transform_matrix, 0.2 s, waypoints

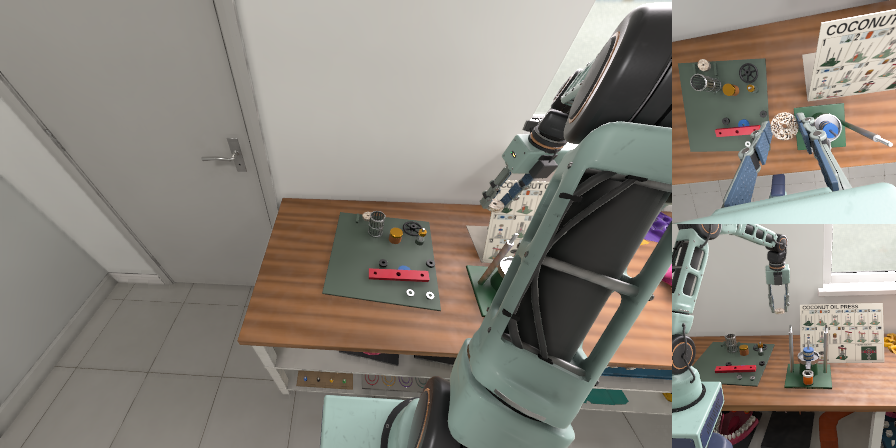R 543 -256 305, 18 2 -98, 12 -99 0, 44. Base. Camera 1 140 737, 70 4 -71, 6 -100 0
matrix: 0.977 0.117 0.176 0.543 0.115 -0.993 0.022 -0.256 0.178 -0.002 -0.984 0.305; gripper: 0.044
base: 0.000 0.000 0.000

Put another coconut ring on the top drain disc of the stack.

matrix: 0.979 0.108 0.174 0.494 0.107 -0.994 0.015 -0.353 0.174 0.004 -0.985 0.295; gripper: 0.042
